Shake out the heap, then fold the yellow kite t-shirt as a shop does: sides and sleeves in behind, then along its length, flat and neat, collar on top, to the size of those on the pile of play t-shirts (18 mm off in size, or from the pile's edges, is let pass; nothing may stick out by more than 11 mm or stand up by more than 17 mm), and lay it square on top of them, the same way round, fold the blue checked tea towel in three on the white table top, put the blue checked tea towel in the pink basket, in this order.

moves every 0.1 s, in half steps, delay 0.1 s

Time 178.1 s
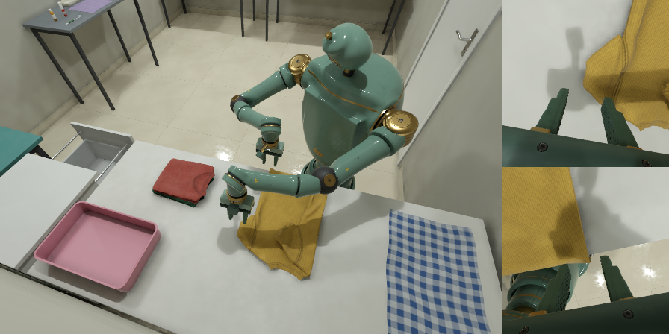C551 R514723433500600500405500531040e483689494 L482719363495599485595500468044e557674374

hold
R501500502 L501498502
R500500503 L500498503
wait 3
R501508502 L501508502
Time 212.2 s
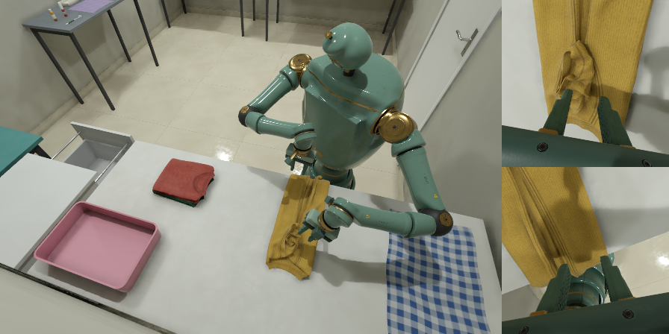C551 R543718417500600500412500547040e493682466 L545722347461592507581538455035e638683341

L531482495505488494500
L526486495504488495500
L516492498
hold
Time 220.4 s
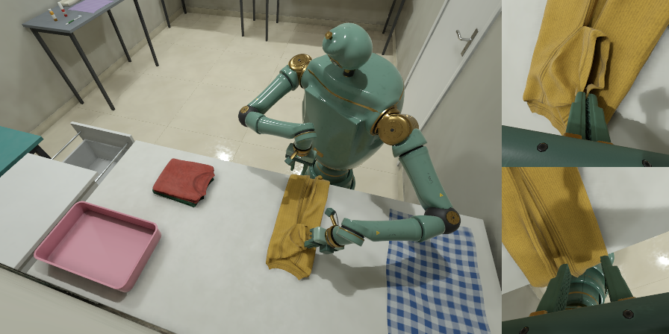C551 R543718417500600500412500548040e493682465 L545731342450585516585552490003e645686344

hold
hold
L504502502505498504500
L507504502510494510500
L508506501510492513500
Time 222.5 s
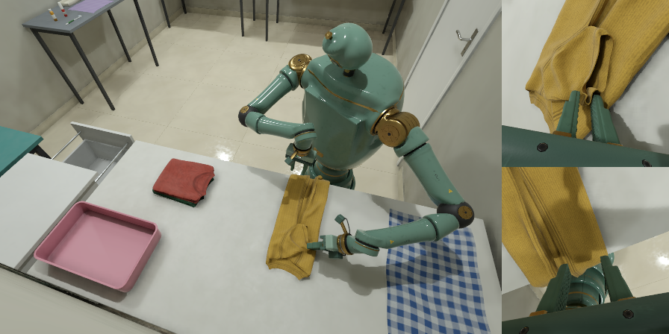C551 R543718417500600500412500547040e493682465 L548734342433571523574567508016e655684347

L504498499
L508496501
L513494500
L517494500500500500504
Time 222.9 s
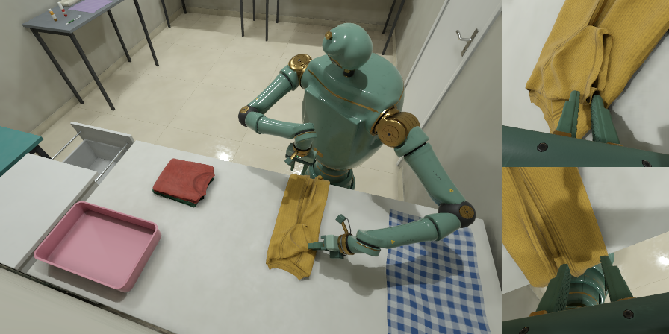C551 R543718417500600500412500547040e493682465 L550734342433571523574567508016e656683347

L520494500
L523492501500500500507
L523486501
L524480502500500500506
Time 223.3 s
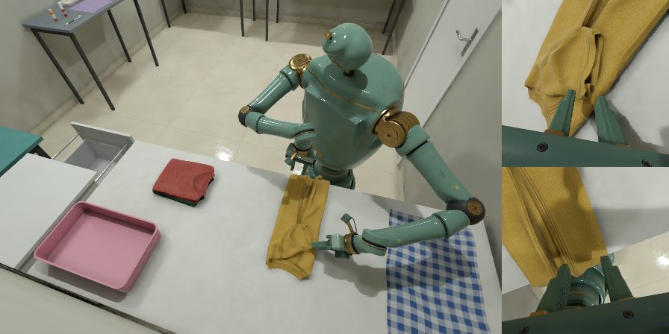C551 R543718417500600500412500547040e493682465 L554732341433571522574567508027e660676347

L525474504
L529468506500500500507
L529462509501502502500
L525466507500500500500e484376489
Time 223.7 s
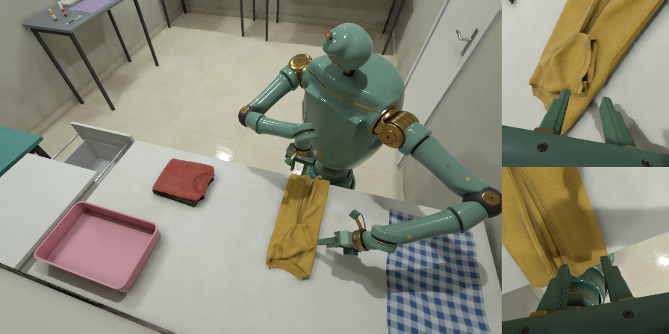C551 R543718417500600500412500547040e493682465 L560725343433570523573568508040e662658345

L514482502e482424493
L504494499500500500500
L502498499
hold
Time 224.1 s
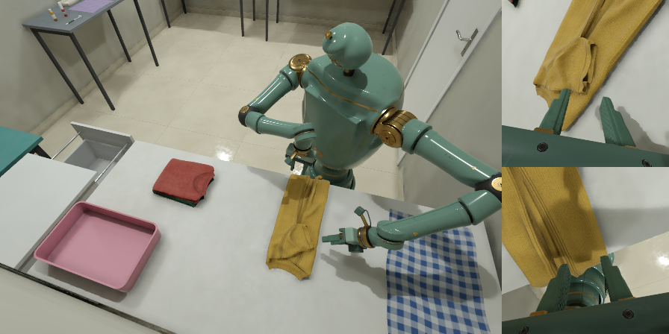C551 R543718417500600500412500547040e493682466 L562723343433571522573567508040e660648345

B500499502
B499497509
B498492522
B497487535
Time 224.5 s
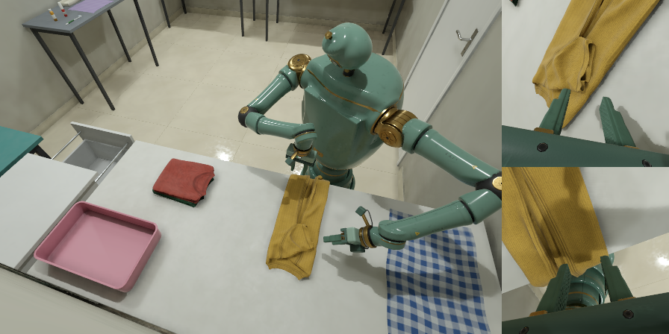C551 R544718416500600500411500545040e493682464 L566723343432571520573567511040e664648348

B496482547
B495478557
B495476565
B495474571
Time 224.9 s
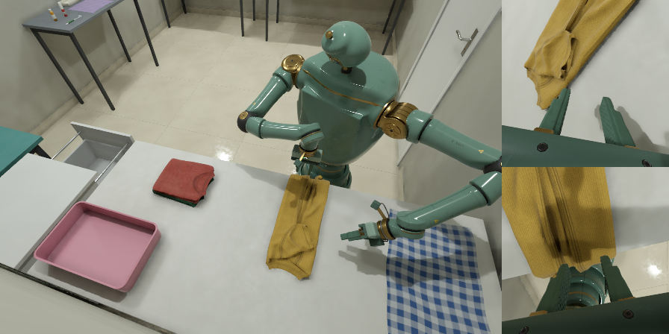C551 R551718416500600500404500529040e492682454 L584723347430571509570567522040e680648368

B495472575
B495472574
B494472574
B494474569
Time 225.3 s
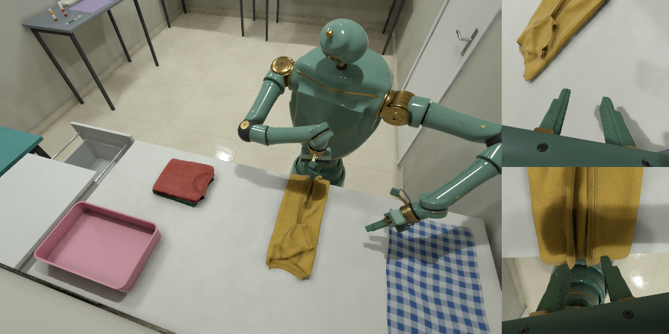C551 R559718416500600500400500507040e494682440 L607723356430571493564567538040e696648398

B495476563
B496479555
B497484544
B497489531
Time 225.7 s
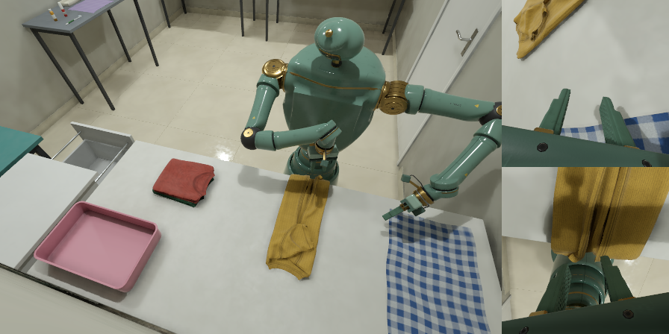C551 R566718418500600500400500491040e498682430 L623723367432571481556567548040e704648423

B498493518
hold
hold
hold
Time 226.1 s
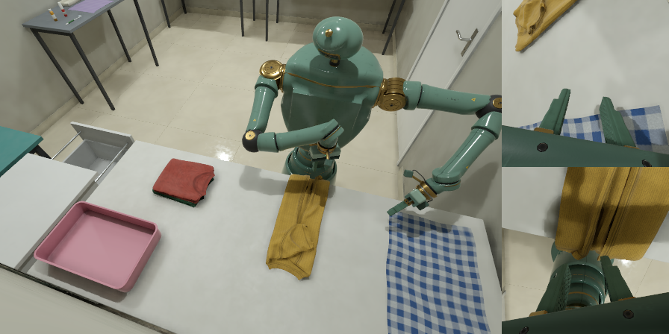C551 R567718418500600500401500487040e498682429 L626723369432571479555567550040e704648428

hold
hold
hold
hold
hold
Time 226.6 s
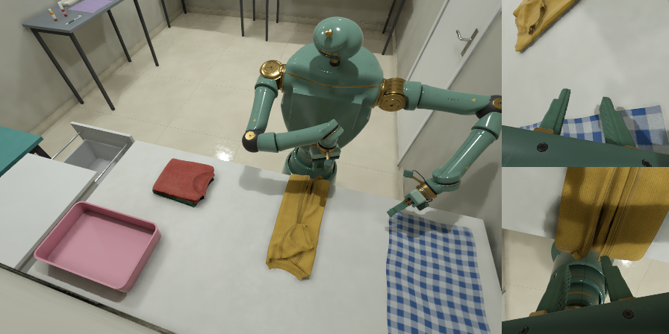C551 R567718418500600500401500487040e498682429 L626723369432571479555567549040e704648427

Le504516509
Le505528514
Le506524511
Re500500503 Le504518509
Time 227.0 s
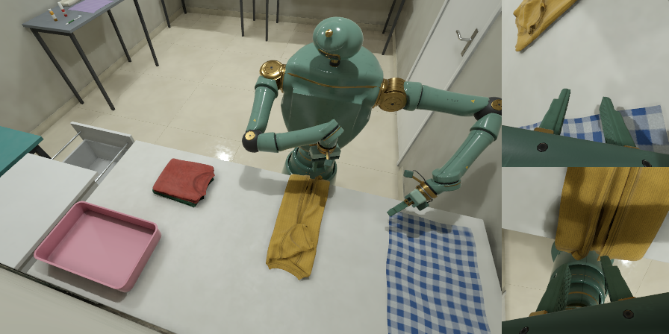C551 R567718418500600500401500487040e498682429 L626723369432571479555567549040e706652429

hold
Re499502498 Le502512506
L501500502
hold
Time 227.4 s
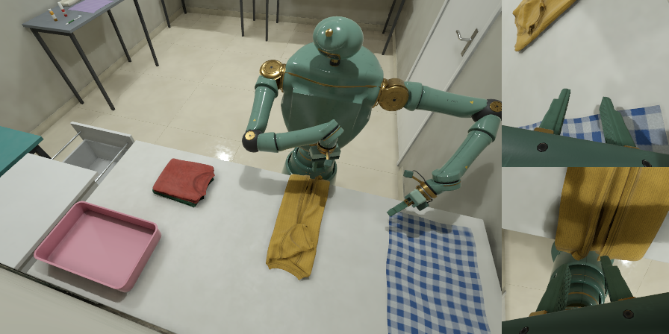C551 R567718418500600500401500487040e498682429 L626723369432571479555567549040e706654430

Le500506503
hold
hold
Re499500498 Le501508504
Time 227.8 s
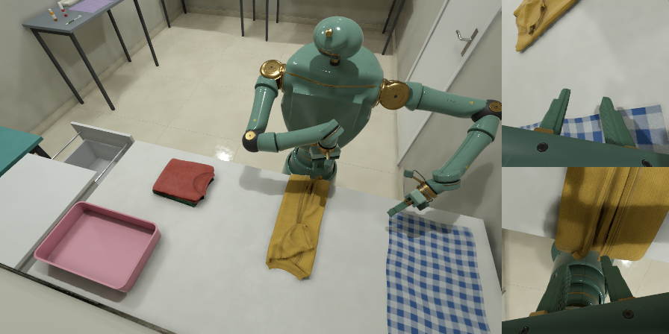C551 R567718418500600500401500487040e498682429 L626723369432571479555567549040e706655431

hold
hold
hold
Re500498500 Le501508504
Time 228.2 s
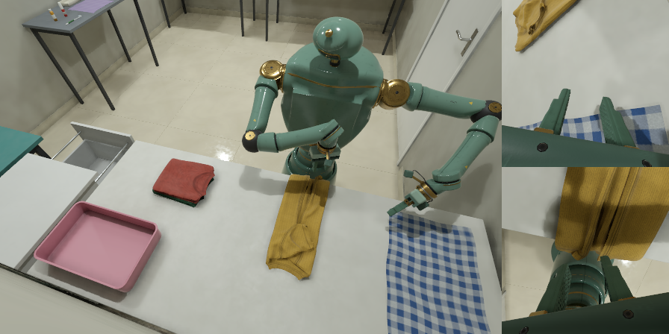C551 R567718418500600500401500487040e498682429 L626723369432571479555567549040e706656431

hold
hold
hold
hold
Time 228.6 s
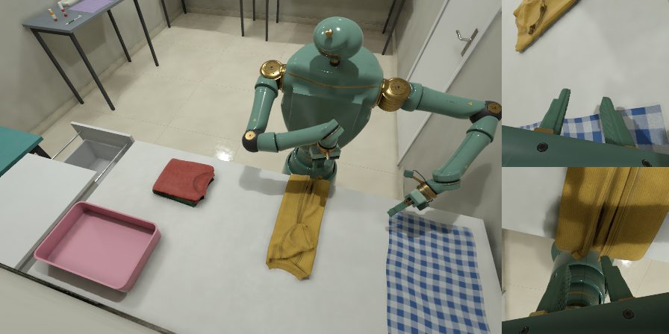C551 R567718418500600500401500487040e498682429 L626723369432571479555567549040e707657432

Le498504501
hold
Le498502501
Le498500501
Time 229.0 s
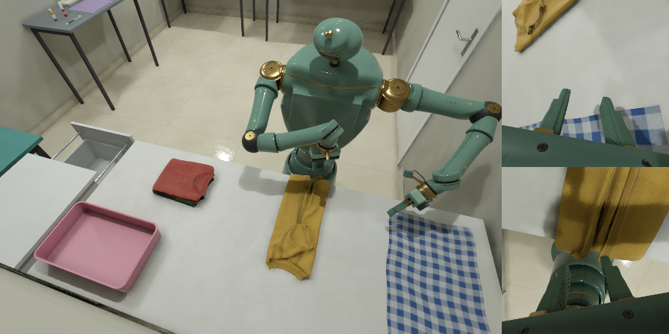C551 R567718418500600500401500488040e498682428 L625723369432571479555567549040e707658432

Le498500501
L498500501e498502501
Le498502501
Le498502501
